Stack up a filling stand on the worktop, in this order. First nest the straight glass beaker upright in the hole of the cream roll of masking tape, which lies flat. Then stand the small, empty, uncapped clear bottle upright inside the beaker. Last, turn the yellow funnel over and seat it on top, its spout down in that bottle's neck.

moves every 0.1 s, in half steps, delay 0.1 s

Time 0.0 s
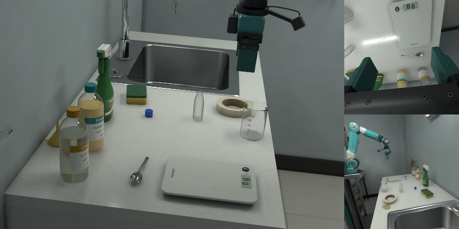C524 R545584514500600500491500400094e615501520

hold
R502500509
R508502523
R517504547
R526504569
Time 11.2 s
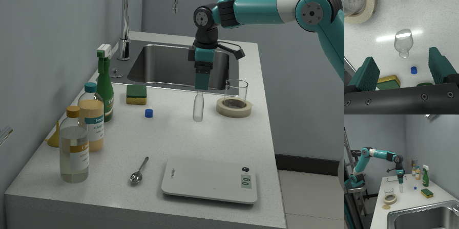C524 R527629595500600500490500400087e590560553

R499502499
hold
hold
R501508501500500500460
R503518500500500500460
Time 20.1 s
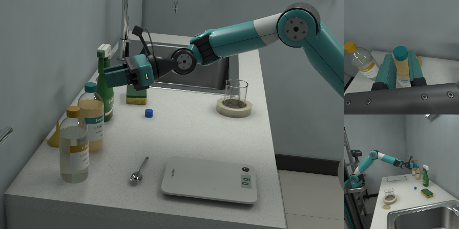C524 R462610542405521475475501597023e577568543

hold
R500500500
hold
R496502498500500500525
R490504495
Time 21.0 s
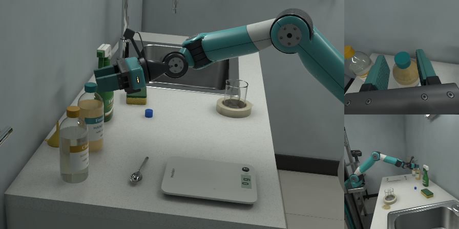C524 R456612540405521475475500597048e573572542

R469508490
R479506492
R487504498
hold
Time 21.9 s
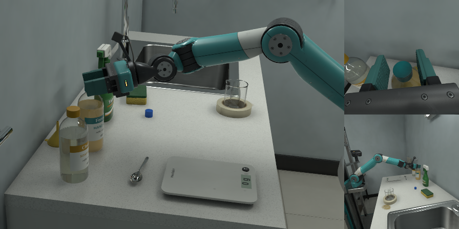C524 R451613538405521475475500597034e569577541

hold
R501500499
hold
hold
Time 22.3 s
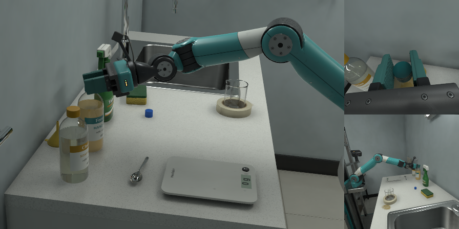C524 R451613538405521476475500597030e569576541

R500496500
R500492497
R506486492
R513480482
R524482470
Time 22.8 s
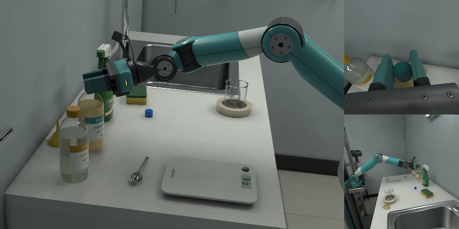C524 R452612537405521475475500597030e570574540

R531488457
R536492450
R537496449
R539498448
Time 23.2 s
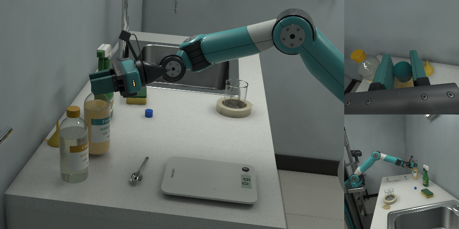C524 R458610528405521475475500597030e575567534

R539500448
R531502455
R527506461
R516508477
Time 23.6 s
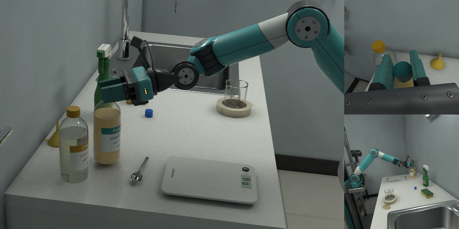C524 R465610518405521476475500597030e580562529

R510514485
R504510496
R501506499
hold
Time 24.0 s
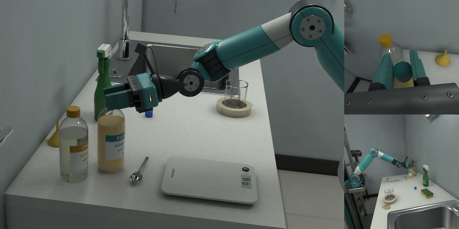C524 R467613516405521476475500597030e580562528

hold
hold
R500502500501500501533
hold
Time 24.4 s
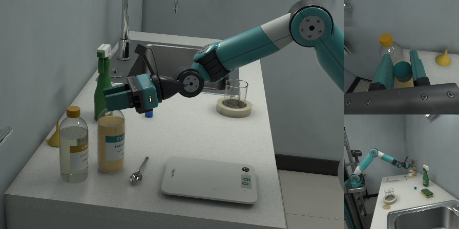C524 R467613516405521476475500597030e580562528

R501502499500500500500
hold
hold
hold
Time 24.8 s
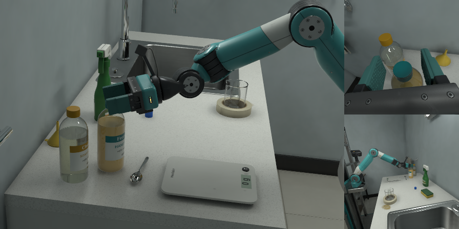C524 R467613516405521476475500597063e580562528

R501496501
R504488502
R507476510
R508468523
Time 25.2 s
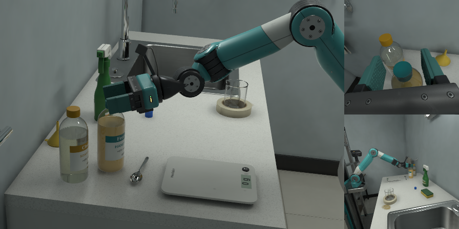C524 R468612516405521476475500597063e581561529

R507472546501502501500
R500486568503504503500
R490506586503504503500
R478524588501504504500
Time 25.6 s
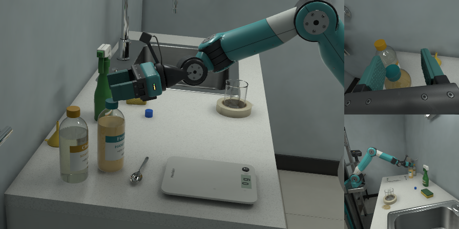C524 R468608529404520478477498597063e582561534

R464542576503504506500
R451556559503506506500
R440568539504506504500
R434572523504506504500
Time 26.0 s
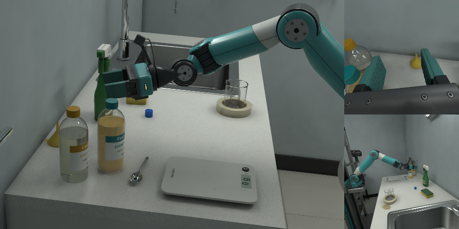C524 R460617541403517481480496598063e572573542

R432572512503504506500
R436570505501504504500
R448562502503504503500
R456554500
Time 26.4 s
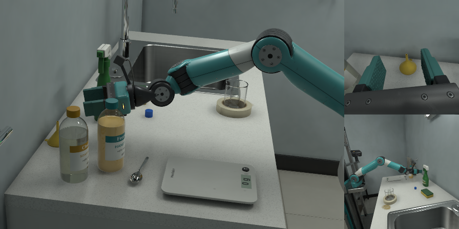C524 R447632544402515484483494598063e561590543

R468542497
R479530498
R489516497
R496506498
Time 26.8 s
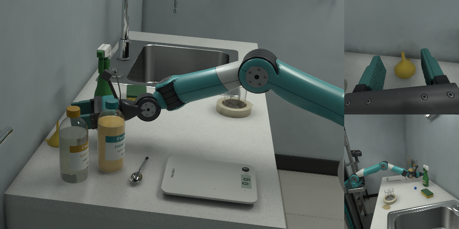C524 R440640544402514485484493598063e558599542

hold
hold
hold
R494502500499500501465
R487504498
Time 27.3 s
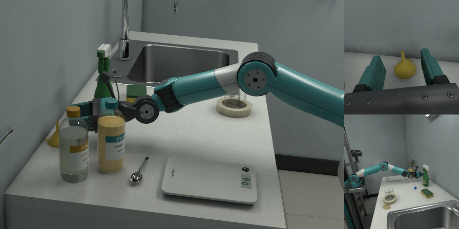C524 R440640544402514485484493598063e557600542

R476512495
R469512493
R465516494
R469508496
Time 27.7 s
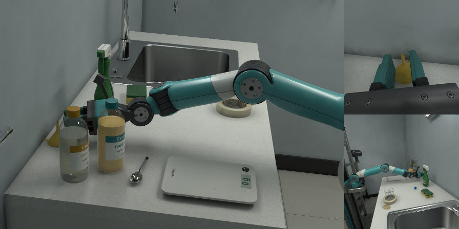C524 R434643543402514485484493598028e555609541

R476508495
R486504497
R493502498
hold
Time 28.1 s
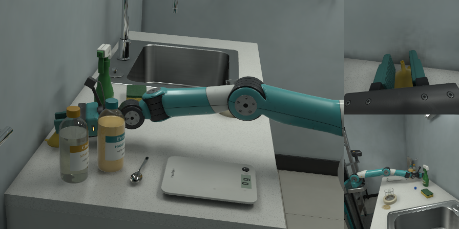C524 R430644542402514485484493598028e553617541

R500498500
hold
R500500500500500500480
R500500500
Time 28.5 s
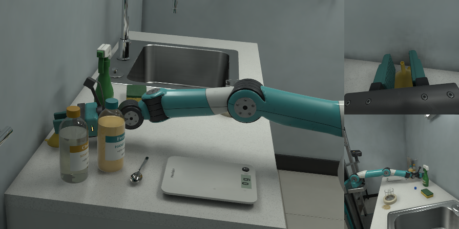C524 R430644542402514485484493598016e553617541

hold
R500500500501500499497
hold
R504494502500500500500
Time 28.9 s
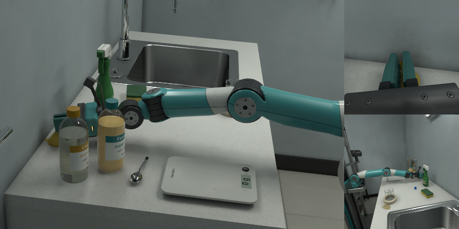C524 R430644542402514485484493598008e553617541

R508486503
R520474506500500497500
R531470510502500493500
R550466516506498492500
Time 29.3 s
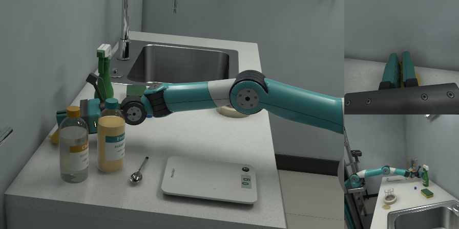C524 R435638544403517485484493598008e555607542

R567472522509496489500
R582478530513496485500
R585490530521496478500
R580500527532500470500
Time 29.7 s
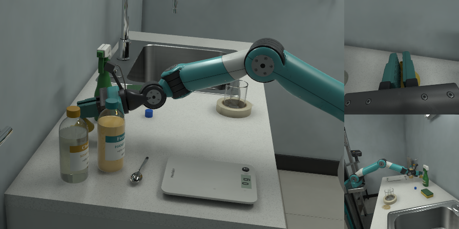C524 R450635549405527485481486597008e564586545

R569508521543504461500
R563514518551506452500
R562516519553508448500
R563518518552510447500
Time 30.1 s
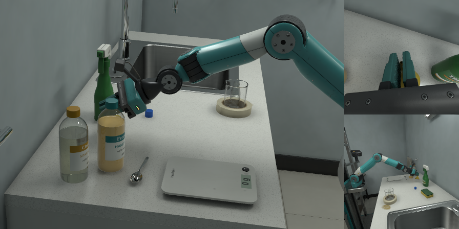C524 R463637553418557502475461589008e572572539

R566518518547510445500
R569518518542512445500
R569516518537514446500
R570518517532516446500
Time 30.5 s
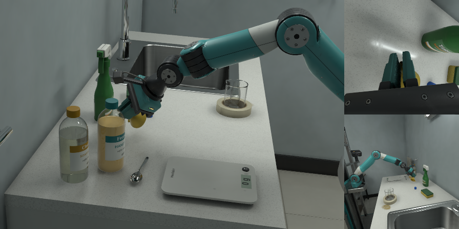C524 R477641557445579528464447577008e574568530

R567518517525520447500
R565516514517524451500
R559516511512528454500
R556516508506532459500
